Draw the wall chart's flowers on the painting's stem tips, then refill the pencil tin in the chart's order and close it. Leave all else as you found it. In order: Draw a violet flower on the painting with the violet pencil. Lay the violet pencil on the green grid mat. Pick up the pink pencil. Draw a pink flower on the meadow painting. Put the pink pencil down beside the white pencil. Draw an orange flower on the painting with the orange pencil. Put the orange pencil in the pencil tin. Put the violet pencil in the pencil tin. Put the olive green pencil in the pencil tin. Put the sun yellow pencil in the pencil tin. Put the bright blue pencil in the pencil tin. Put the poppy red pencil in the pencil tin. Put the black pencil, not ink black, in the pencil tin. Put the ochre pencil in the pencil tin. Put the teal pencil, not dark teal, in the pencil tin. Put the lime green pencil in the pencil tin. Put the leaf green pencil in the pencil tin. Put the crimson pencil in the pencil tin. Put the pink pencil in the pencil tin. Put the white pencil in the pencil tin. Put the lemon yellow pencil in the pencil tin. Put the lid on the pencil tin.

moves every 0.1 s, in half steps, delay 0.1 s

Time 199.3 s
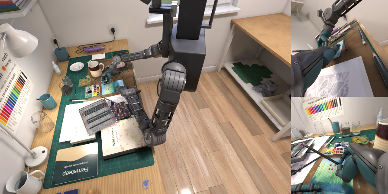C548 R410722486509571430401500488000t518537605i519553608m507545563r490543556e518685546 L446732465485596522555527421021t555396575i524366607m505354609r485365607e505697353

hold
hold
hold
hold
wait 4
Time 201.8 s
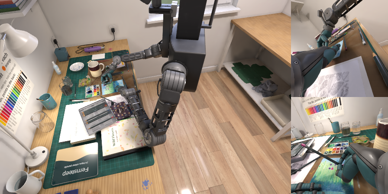C548 R410722486508571430401500488000t518537605i519553608m507545563r490543556e518685546 L446732465485596522555527421021t555396575i524366608m505354609r485365607e505697353

R497500494
R501502494
R507502495
R510502498
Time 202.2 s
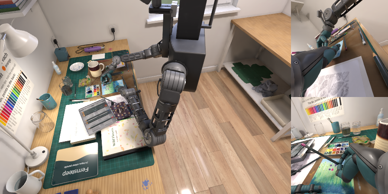C548 R410722485508571430401500488000t518537605i519553608m507545563r490543556e518685546 L446732465485596522555527421021t555396575i524366607m505354609r485365607e505697353

R507502503
R503502506
R499502504
R496502499
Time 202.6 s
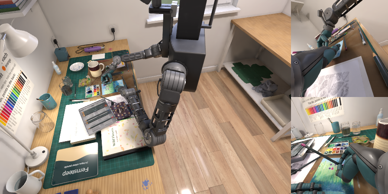C548 R410722486509571430401500488000t518537605i519553608m507545563r490543556e518685546 L446732465485596522555527421021t555396575i524366607m505354609r485365607e505697353

R497500494
R503500491
R507502493
R506502497
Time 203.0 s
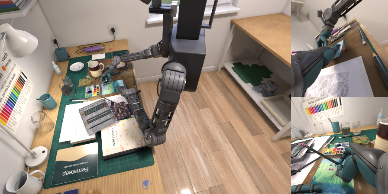C548 R410722485509571430401500488000t518537605i519553608m507545563r490543556e518685546 L446732465485596522555527421021t555396575i524366607m505354609r485365607e505697353

R503502504
hold
hold
hold
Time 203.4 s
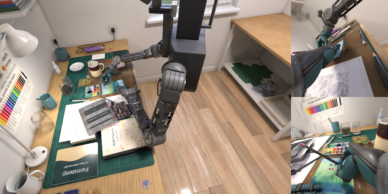C548 R410722486509571430401500488000t518537605i519553608m507545563r490543556e518685546 L446732465485596522555527421021t555396575i524366607m505354609r485365607e505697353

R500500498
hold
R503502495
R507502495
R508502499
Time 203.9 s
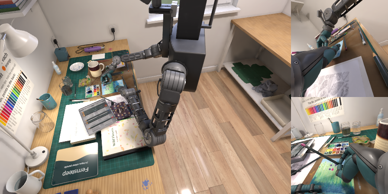C548 R410722485508571430401500488000t518537605i519553608m507545563r490543556e518685546 L446732465485596522555527421021t555396575i524366607m505354609r485365607e505697353

R507502505
R503502506
R499502504
R496500499
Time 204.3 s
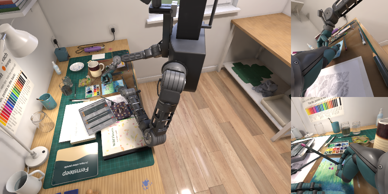C548 R410722486509571430401500488000t518537605i519553608m507545563r490543556e518685546 L446732465485596522555527421021t555396575i524366607m505354609r485365607e505697353

R497500494
R503502491
R507502493
R510502498
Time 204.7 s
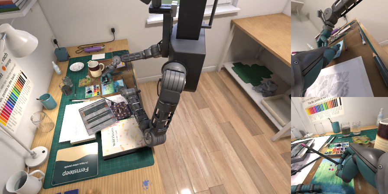C548 R410722485508571430401500488000t518537605i519553608m507545563r490543556e518685546 L446732465485596522555527421021t555396575i524366607m505354609r485365607e505697353

R509502505
R503502508
R497502505
R494500499
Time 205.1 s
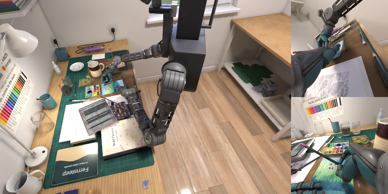C548 R410722486509571430401500488000t518537605i519553608m507545563r490543556e518685546 L446732465485596522555527421021t555396575i524366608m505354609r485365607e505697353

R495500493
R502502490
R509502491
R512502498
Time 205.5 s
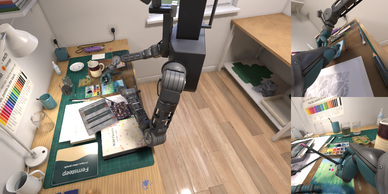C548 R410722485508571430401500488000t518537605i519553608m507545563r490543556e518685545 L446732465485596522555527421021t555396575i524366607m505354609r485365607e505697353

R509502507
R504502510
R495502507
R492500499
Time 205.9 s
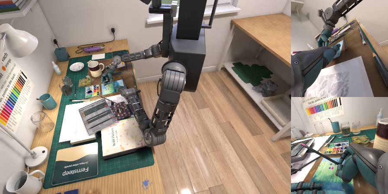C548 R410722486509571430401500488000t518537605i519553608m507545563r490543556e518685546 L446732465485596522555527421021t555396575i524366607m505354609r485365607e505697353

R495500491
R502502488
R509502491
R514502500
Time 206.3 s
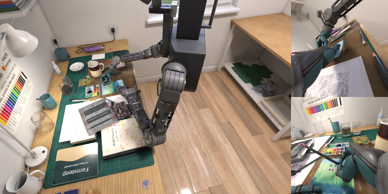C548 R410722485508571430401500488000t518537605i519553608m507545563r490543556e518685545 L446732465485596522555527421021t555396575i524366607m505354609r485365607e505697353

R511502508
R504500510
R495502507
R492502499
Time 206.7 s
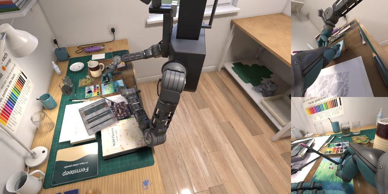C548 R410722487509571430401500488000t518537605i519553608m507545563r490543556e519685546 L446732465485596522555527421021t555396575i524366607m505354609r485365607e505697353

R493502491
R502502488
R510500488
R514502498
